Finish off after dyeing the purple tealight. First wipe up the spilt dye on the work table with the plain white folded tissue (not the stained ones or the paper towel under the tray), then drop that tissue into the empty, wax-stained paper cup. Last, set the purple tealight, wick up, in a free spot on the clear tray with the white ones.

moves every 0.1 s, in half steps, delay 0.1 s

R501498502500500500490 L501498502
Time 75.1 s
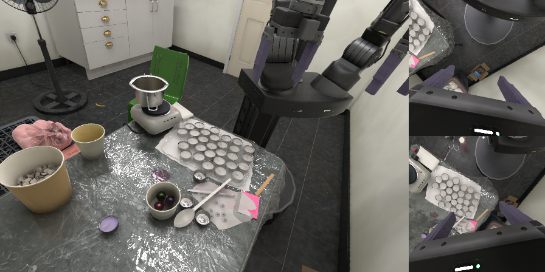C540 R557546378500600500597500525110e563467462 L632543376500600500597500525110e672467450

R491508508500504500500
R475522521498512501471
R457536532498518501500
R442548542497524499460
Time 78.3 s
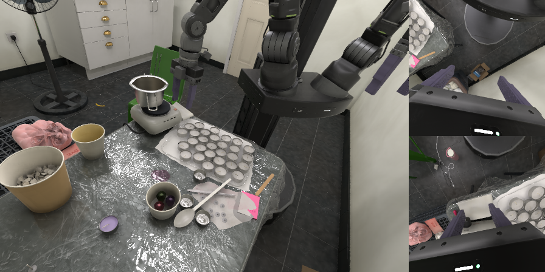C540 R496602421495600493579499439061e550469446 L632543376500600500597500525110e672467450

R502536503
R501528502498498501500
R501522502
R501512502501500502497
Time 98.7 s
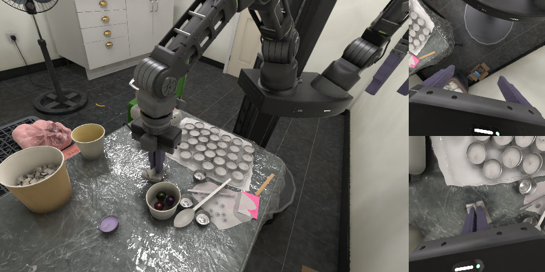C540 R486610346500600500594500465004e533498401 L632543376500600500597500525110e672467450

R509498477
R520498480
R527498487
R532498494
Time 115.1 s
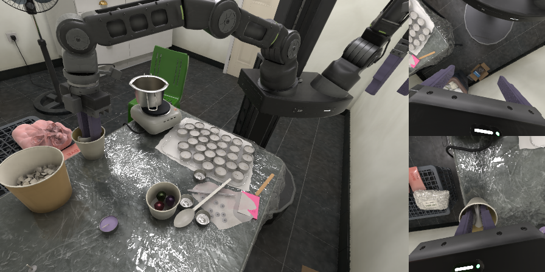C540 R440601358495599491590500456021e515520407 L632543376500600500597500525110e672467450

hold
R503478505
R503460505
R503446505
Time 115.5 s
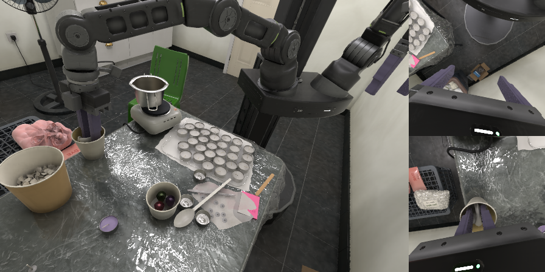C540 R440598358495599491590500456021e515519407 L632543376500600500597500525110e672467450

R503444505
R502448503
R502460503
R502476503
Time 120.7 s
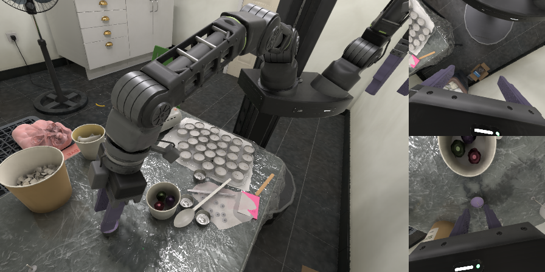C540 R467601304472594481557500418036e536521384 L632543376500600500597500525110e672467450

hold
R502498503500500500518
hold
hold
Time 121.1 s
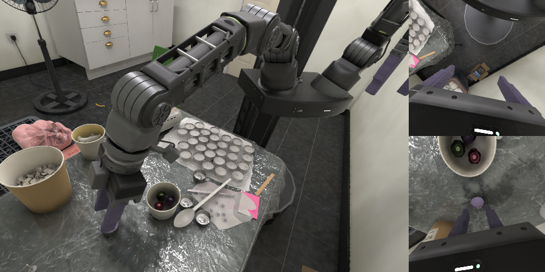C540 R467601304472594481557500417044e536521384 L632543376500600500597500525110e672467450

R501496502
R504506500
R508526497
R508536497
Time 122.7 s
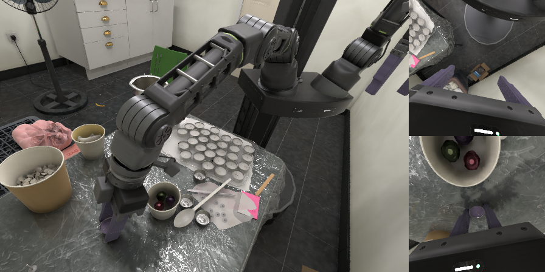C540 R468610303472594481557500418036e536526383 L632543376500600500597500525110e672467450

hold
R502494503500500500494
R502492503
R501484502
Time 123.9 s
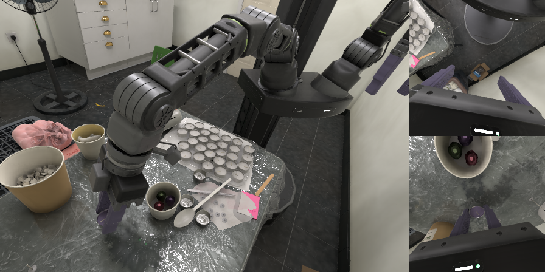C540 R468602303472594481557500418036e537522384 L632543376500600500597500525110e672467450

R505490523500506500500
R509484547500516500500
R515478571500524500500
R520476587500528500500
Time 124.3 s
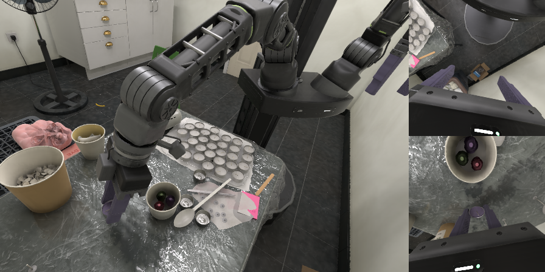C540 R469600310471594483550500413036e538514386 L632543376500600500597500525110e672467450

R524478594500532500500
R526482597503534501500
R531486597503534501500
R534490594502534499500
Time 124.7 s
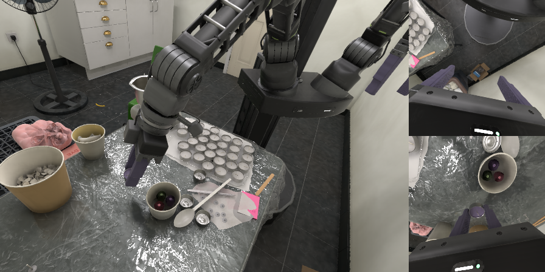C540 R475596330467594490527499404036e546495394 L632543376500600500597500525110e672467450

R537494595502534499500
R536500593502534499500
R536508593503534501500
R535514592503534501500
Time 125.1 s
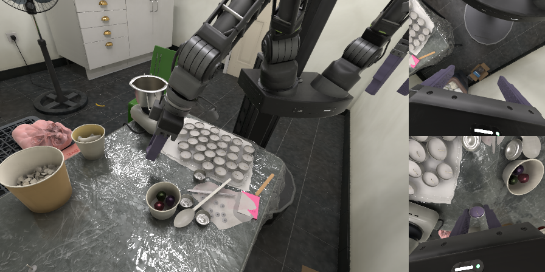C540 R483596350466594498502499400036e552483402 L632543376500600500597500525110e672467450

R534518587502532499500
R530520580502530499500
R523518561503524501500e505492511
R516512540503516501500e503496508
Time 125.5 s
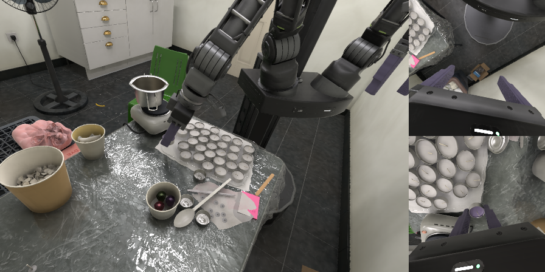C540 R490600368467594507478499402036e556478407 L632543376500600500597500525110e672467450

R508504521e504498502
R504498510500502500500
hold
hold
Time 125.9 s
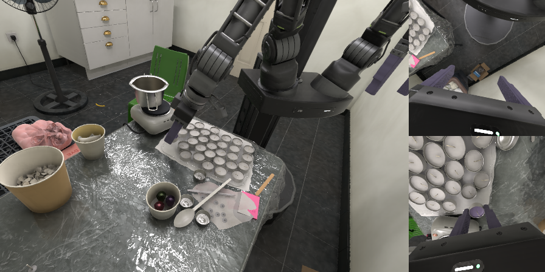C540 R492601372467594509473500404036e556477409 L632543376500600500597500525110e672467450

R500498500
hold
R500506500
R499518498
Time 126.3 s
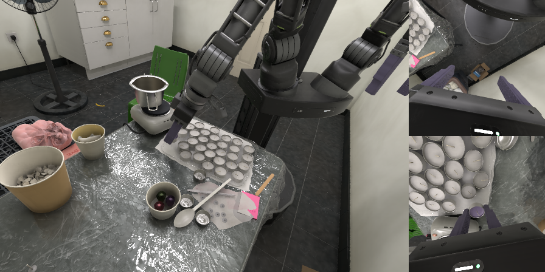C540 R492602372467594509473500404036e556477408 L632543376500600500597500525110e672467450

R501524497
R502522499
R501520502
R502518503
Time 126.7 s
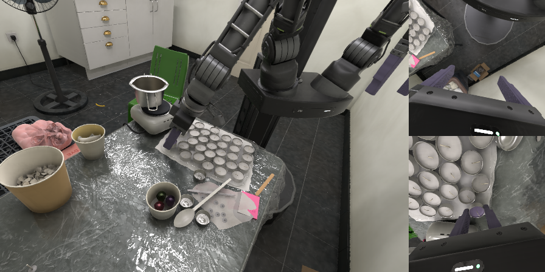C540 R492607371467594509473500404036e556480404 L632543376500600500597500525110e672467450

R502512503
hold
hold
R501498502
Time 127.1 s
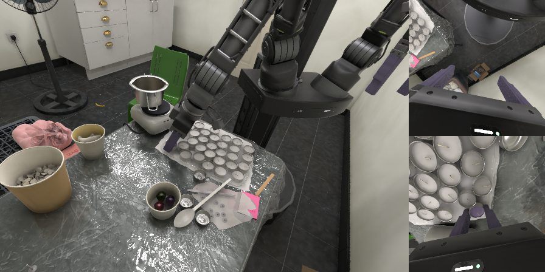C540 R492610371467594509473500404036e556482402 L632543376500600500597500525110e672467450

hold
hold
R501498502500500500514
R501498502500500500506
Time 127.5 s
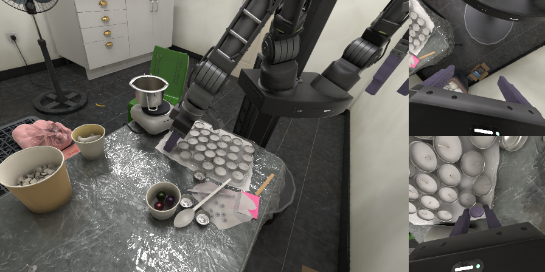C540 R492610371467594509473500404036e556482402 L632543376500600500597500525110e672467450

hold
hold
hold
hold
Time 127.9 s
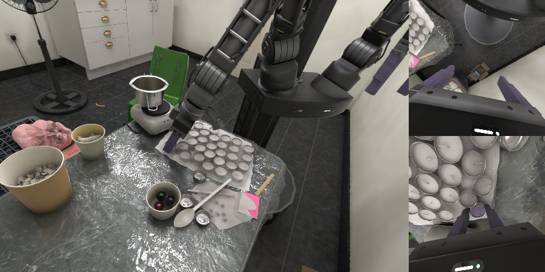C540 R492610371467594509473500404042e556482402 L632543376500600500597500525110e672467450

R501488502
R501472502
R508454505500500500517
R521442508
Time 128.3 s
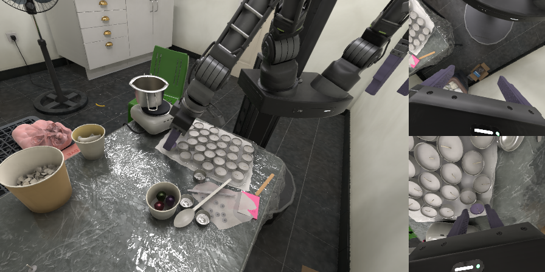C540 R492606371467594509473500404042e556480404 L632543376500600500597500525110e672467450

R534436512
R542432514
R539440513
R529456512
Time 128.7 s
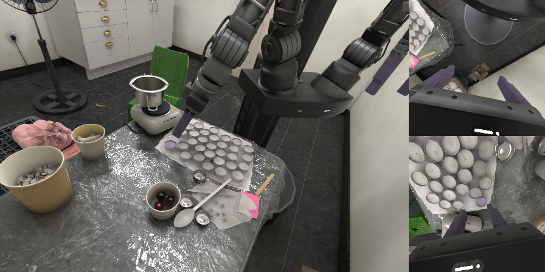C540 R500592373467594509474500404057e557472419 L632543376500600500597500525110e672467450

R518474510
R509488506
hold
hold
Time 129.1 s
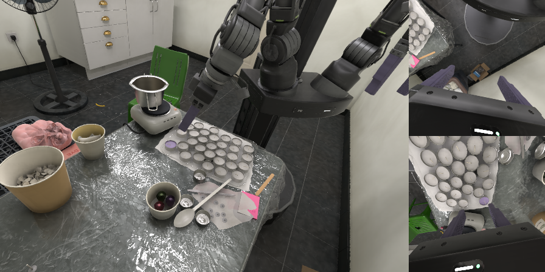C540 R502587374467594509473500404059e551471429 L632543376500600500597500525110e672467450

hold
hold
hold
hold
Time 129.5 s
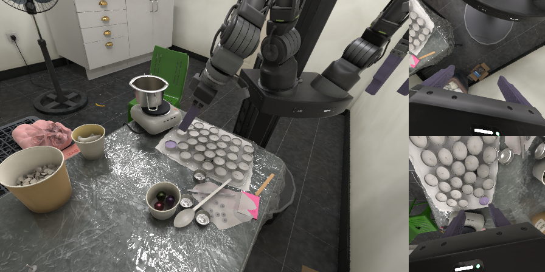C540 R503587374467594509473500404059e551471429 L632543376500600500597500525110e672467450

hold
hold
hold
hold
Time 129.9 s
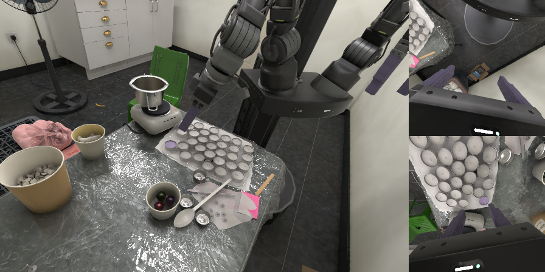C540 R503587374467594509473500404059e551471429 L632543376500600500597500525110e672467450

hold
hold
hold
hold
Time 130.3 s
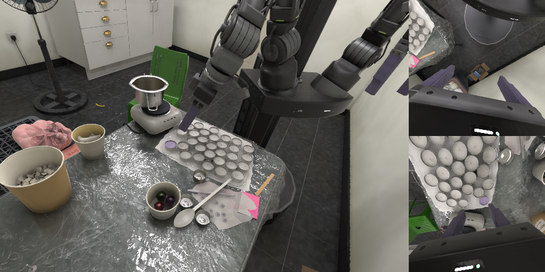C540 R503587374467594509473500404059e551471429 L632543376500600500597500525110e672467450

hold
hold
hold
hold
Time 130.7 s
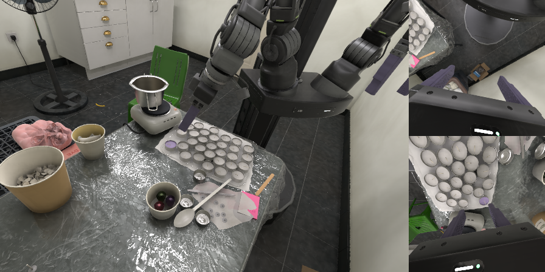C540 R503587374467594509473500404059e551471429 L632543376500600500597500525110e672467450

done
